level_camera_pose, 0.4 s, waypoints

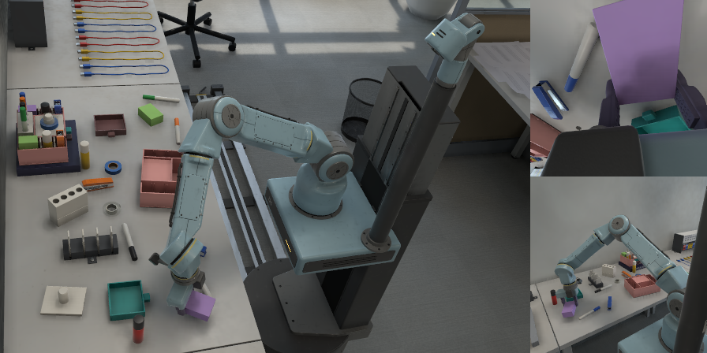R 13 1255 904, 15 98 14, -26 18 -95, 50. Base. Camera 1313, 11 67 73, 99 -16 0
R503814476515598514474518405050 B500500500

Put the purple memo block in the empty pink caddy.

R500804500508589544445541427041
